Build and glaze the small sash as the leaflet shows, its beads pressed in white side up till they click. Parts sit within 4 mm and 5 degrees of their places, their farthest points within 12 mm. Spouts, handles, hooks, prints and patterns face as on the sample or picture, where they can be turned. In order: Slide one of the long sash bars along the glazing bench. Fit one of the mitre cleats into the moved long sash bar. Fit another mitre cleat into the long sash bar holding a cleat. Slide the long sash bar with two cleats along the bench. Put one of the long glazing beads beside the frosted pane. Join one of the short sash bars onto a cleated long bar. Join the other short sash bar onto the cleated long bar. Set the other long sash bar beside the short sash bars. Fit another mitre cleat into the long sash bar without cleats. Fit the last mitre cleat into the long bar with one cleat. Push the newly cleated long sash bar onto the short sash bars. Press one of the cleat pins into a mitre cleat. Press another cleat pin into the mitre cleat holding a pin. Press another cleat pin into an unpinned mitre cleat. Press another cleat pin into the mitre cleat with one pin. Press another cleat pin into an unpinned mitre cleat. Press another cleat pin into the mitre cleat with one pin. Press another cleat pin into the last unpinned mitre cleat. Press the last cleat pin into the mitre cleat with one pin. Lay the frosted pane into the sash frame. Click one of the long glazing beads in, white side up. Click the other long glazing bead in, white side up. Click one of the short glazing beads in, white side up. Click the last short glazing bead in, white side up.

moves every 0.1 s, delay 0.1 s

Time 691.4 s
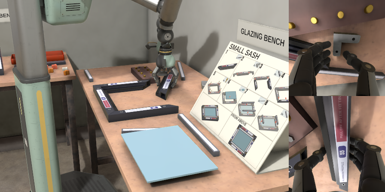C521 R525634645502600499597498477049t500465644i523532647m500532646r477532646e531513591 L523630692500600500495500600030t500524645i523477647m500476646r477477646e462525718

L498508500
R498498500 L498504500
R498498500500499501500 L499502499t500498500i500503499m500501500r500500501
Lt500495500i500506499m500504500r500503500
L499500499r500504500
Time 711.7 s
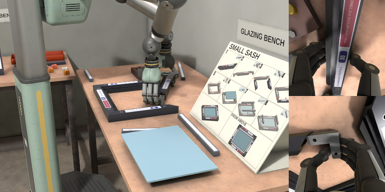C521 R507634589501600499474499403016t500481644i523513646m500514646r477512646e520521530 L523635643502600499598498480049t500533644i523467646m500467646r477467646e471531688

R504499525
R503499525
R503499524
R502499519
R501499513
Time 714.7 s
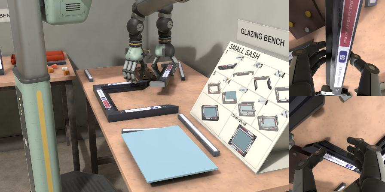C521 R489620628501600499433500425050t500465645i523533647m500533646r477533647e532520580 L523621644503600499598497480049t500533644i523467647m500467646r477467646e472523693

R488497511501507500500e498493519
Re499496508
R498499501500501500500 L499497500
hold
hold
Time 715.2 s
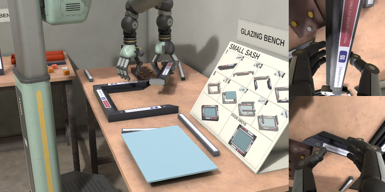C521 R483619634500600500425500434050t500466645i523533647m500533646r477533647e531517590 L522619643502600499598498480049t500533644i523467647m500467646r477467646e472522693

B499499499
B495495492
L498497500501500500500 B487486478
L498497497 B477476461
B468467448
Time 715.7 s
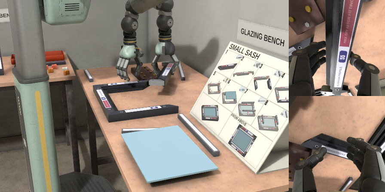C521 R483619630500600499423500437050t500466645i523533647m500533646r477533647e529517583 L522619638502600498597498478049t500533644i523467647m500467646r477467646e474522687

B461460438
B457457432
R498499500 B456457430
B459460434
B463463439
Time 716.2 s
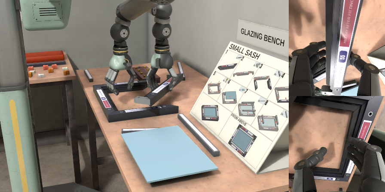C521 R474619580500600501410500456050t500466645i523533647m500533646r477533647e509517526 L514619579502600499589498455049t500533644i523467647m500467646r477467646e478522640

B470469450
B478477463
B487487478
hold
hold
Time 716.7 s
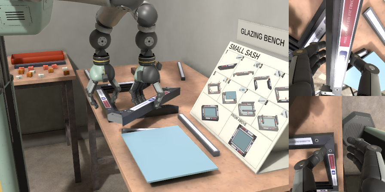C521 R460619548500600501404501472050t500466645i523533647m500533646r477533647e486517490 L500619540502600499581498441049t500533644i523467647m500467646r477467646e475522607

hold
hold
hold
hold
hold
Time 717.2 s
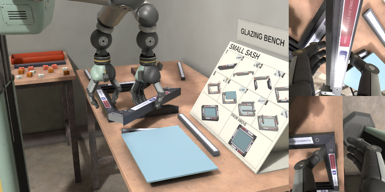C521 R461619549500600500404500472050t500466645i523533647m500533646r477533647e486517489 L501619542502600499581498441049t500533644i523467647m500467646r477467646e475522607

hold
hold
R497497512501500498500 L503497511500499500500
R495495524501500495500 L507497521500497500500
R492493539502500492500e509489553 L513497536500494500500
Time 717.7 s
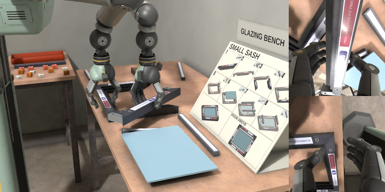C521 R461619551501600501404501472050t500466645i523533647m500533646r477533647e486517491 L501619543502600499581498441049t500533644i523467647m500467646r477467646e475522608

R491491550503500490500e506481570 L517497547500492500500
R491490554503500489500e499479576 L520497552500490500500
R491490553503501489500e491475578 L520498551500488500500
R491492545503500490500e485476570 L519498550500485500500
R492493536502500492500 L519498549500482500500
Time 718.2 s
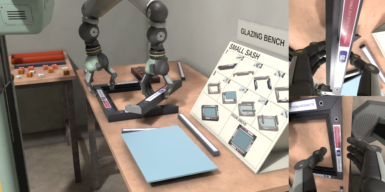C521 R458614577519598505406520473050t500466645i523533647m500533646r477533647e487508528 L511620567501600499590498456049t500533644i523467647m500467646r477467646e478521627

R494495525502500494500 L519499549500480499500
R496497515 L519500548500478499500
R498498506501500499500 L519500547500476500500t500475493i500517496r500516497
L519499545500474500500
L516499541500476500500
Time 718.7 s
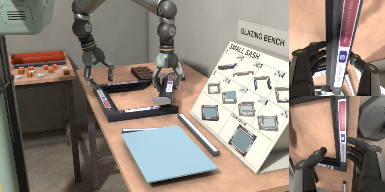C521 R456612589528596508408529474050t500466645i523533647m500533646r477533647e481505545 L522621594502600499600498493049t500533644i523467647m500467646r477467646e476522646

L512499533500480500500
L507499523501486500500
L504498513501491500500
L501497504
hold
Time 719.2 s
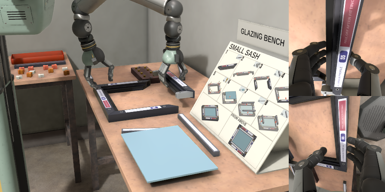C521 R456612590528596508408529474050t500466645i523533647m500533646r477533647e481505545 L529622610501600500596499527049t500534645i523468647m500467646r477467646e474524652

hold
hold
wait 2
L499497498
R499499498 L499497496
hold
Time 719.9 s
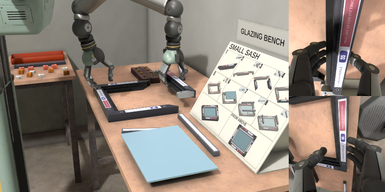C521 R456612589528596508408529474050t500466645i523533647m500533646r477533647e481505545 L529622611501600500596499527049t500534645i523468647m500467646r477467646e474524652

R500500498
hold
hold
R498509499 L500506501500500502500
R498521499 L502517503500501503500
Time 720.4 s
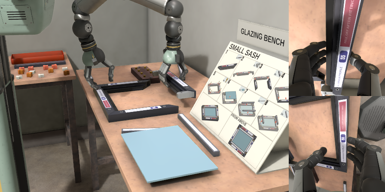C521 R456612589528596508408529474050t500466645i523533647m500533646r477533647e482505545 L529622610501600500596499527049t500534645i523468647m500467646r477467646e474524652

R499529500500501500500 L502526502
R500531500e500528498 L500527500501501501500
R500525500e501528493 L493518498
R500515499501500499500e502521491 L488506495
R499506499e502511493 L486499494
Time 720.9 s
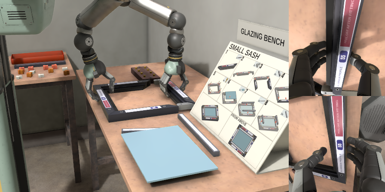C521 R456627589528596507408529475050t500466645i523533647m500533646r477533647e481517545 L529635611497600501597502526049t500534645i523468647m500467646r477467646e474531645

L485498494
R500499500 L487498495
R501499500 L489498497
L492498501
R500499499 L493498504
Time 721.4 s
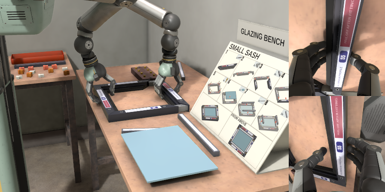C521 R457629589529595508408530475050t500466645i523533647m500533646r477533647e481520544 L523635608498600501597501526049t500534645i523468647m500468646r477467646e473531650

L493498503
R500499500 L492498499500499500500
L491498497
R500499499 L490498497
R500499499 L489498496500499501500
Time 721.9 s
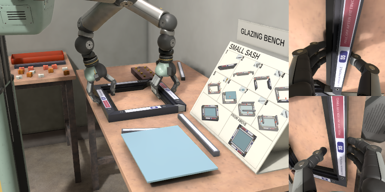C521 R457629590529595508408530475050t500466645i523533647m500533646r477533647e481520544 L520635609499600501596501527049t500534645i523468647m500468646r477467646e472532653

L490498496
R500499500
L498498498
hold
hold
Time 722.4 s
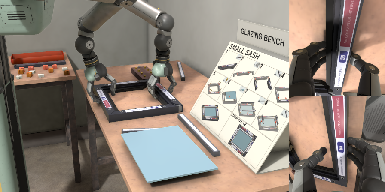C521 R457629590529595508408530475050t500466645i523533647m500533646r477534647e481520543 L516635608498600501596502528049t500534645i523468647m500467646r477467646e471532655

L495499496500500499500
L490499493
L488499493
Rm500499500r500499499 L490498495
L493499497
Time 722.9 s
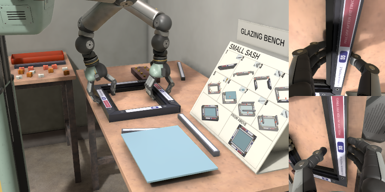C521 R458629590529595508408530475050t500466645i523533647m500533646r477534647e481520543 L513635606499600500596501528049t500534645i523468647m500468646r477467646e471533656

hold
Rr500499500
hold
hold
hold
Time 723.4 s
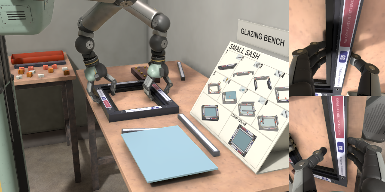C521 R458629590529595508408530475050t500466645i523533647m500533646r477533646e481520543 L512635605499600500596501528049t500534645i523468647m500467646r477467646e470533657

hold
Rm500500501 L499500500
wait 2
R500500499m500499500r500499501
hold
R499499499 L500500499500500500500t500486498i500508499m500507499r500508499
R497499498m500499499r500498500 Lt500500501i500501500m500501500r500501500
Lt500501500i500499500m500499500r500499500
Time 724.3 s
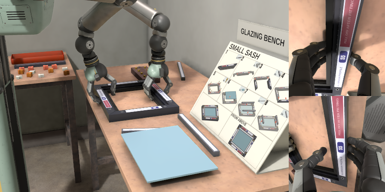C521 R458629590529595508408530475050t500466645i523533647m500533647r477533647e482520543 L512636606500600500596500528049t500534645i523467647m500467646r477467646e470533657

R498500499r500499500 L499499500
R498496499m500501500r500501500 L499493500t500500499i500499500m500499500r500499500
R499490499 L499483500t500501500i500499500m500499500r500499500
R499484500 L499472499t500504500i500495500m500495500r500495500e504480503
R499481499 L499466499t500505500m500496500r500496500e507470501
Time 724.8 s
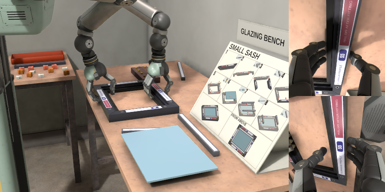C521 R457626589529595508408530475050t500466645i523533647m500533646r477533647e482517543 L512631606499600500596501528054t500537645i523465647m500465647r477465647e471529658

R499482499 L499469499t500504500e506468501
R499487499 L499479499t500502500e505478498
R499493499 L499488500m500499500e503487498
R500497499 L499495500e502497497
hold
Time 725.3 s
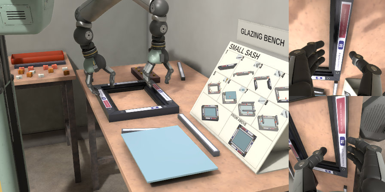C521 R457619589529595508408530475050t500465645i523533647m500533646r477533647e482514543 L512620606499600500596501528061t500541645i523461647m500462647r477462647e472518659

hold
hold
Lt500502501i500496500m500498501r500496501
Lt500510503i500485501m500489502r500485501
Lt500523503i500459496m500477502r500459496
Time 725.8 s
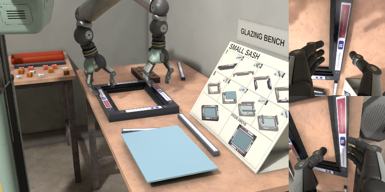C521 R457619589529595508408530475050t500465645i523533647m500533646r477533647e482513543 L512619606499600500596501528064t500542646i523459647m500460647r477459647e472518659

Lt500527501i500449488m500472500r500449488
Lt500523498i500459485m500476498r500459486
Lt500514497i500479489r500475486
Lt500511497i500489492r500486490
Lt500506498i500492494
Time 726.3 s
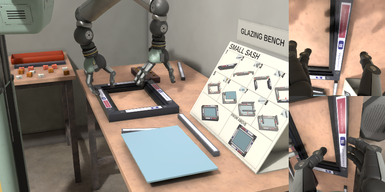C521 R457619589529595508408530475050t500465645i523533647m500533646r477533647e482513543 L512619606499600500596501528126t500571647i523404635m500427647r477403634e472518659

hold
L497499505500498500500t500497499m500503499
L495499514500495500500t500493500m500506500
L492499528500492500500t500491500m500509500
L488499542500489499500t500490500m500510500
